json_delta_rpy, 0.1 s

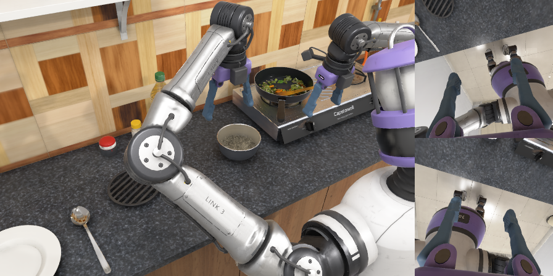R 354 -81 1244, 14 -1 -99, 3 -100 2, 86. L 406 181 1292, 0 0 -100, 0 -100 0, 100. Camera -189 572 1770, 68 -38 -63, -49 -87 0

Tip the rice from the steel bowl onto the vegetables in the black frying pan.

{"right": {"position": {"x": 17.4, "y": 4.3, "z": -16.1}, "rotation": {"roll": -0.3, "pitch": -2.0, "yaw": 0.4}, "grip": 0.81}}
